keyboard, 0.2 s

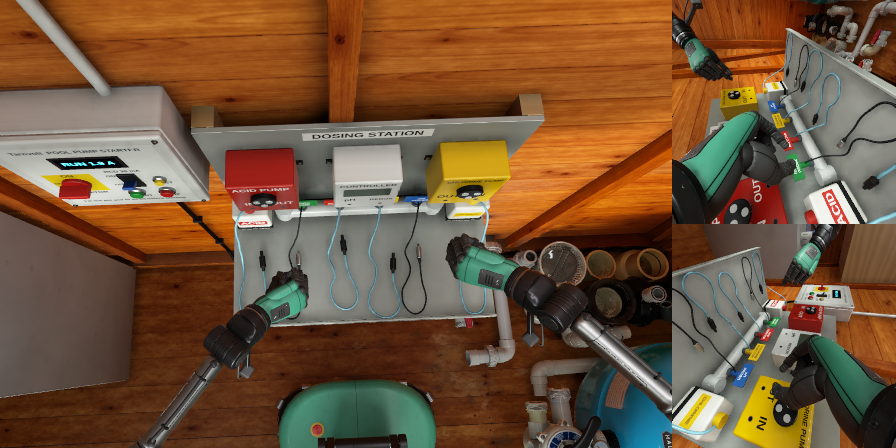R 255 898 202, -3 65 76, -100 0 -4, 10, tips 15 29 124, 15 65 125, 6 43 74, -10 40 66, -22 39 60. L -92 993 155, -6 64 76, -100 -2 -7, 9, tips 15 -30 124, 15 -63 125, 6 -44 74, -10 -40 66, -22 -39 60. Camera 1156, 1 97 26, 100 -1 0

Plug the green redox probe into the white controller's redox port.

L> a2 f41 w11
